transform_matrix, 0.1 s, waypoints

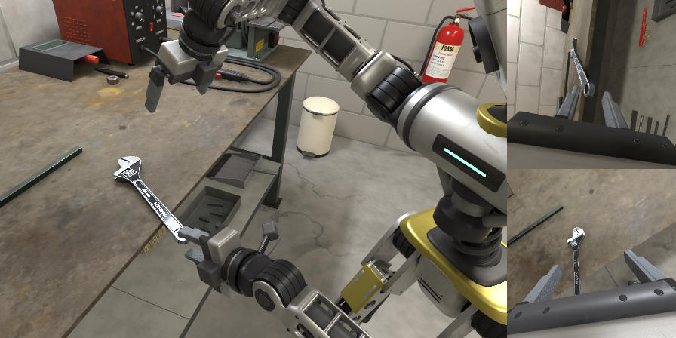R 456 -355 213, 20 -44 -87, -91 -42 0, 110. L 492 -178 4, 41 -86 -30, -14 26 -95, 40. Camera 592 265 502, -36 -73 -59, -91 40 7
right matrix: 0.364 -0.909 0.204 0.456 -0.795 -0.417 -0.440 -0.355 0.484 -0.002 -0.875 0.213; gripper: 0.110
left matrix: -0.899 -0.143 0.413 0.492 -0.437 0.264 -0.860 -0.178 0.014 -0.954 -0.300 0.004; gripper: 0.040

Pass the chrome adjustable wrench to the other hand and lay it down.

right matrix: 0.375 -0.902 0.213 0.455 -0.789 -0.431 -0.437 -0.355 0.486 -0.004 -0.874 0.213
left matrix: -0.856 -0.237 0.459 0.487 -0.516 0.386 -0.764 -0.171 0.004 -0.892 -0.453 0.020
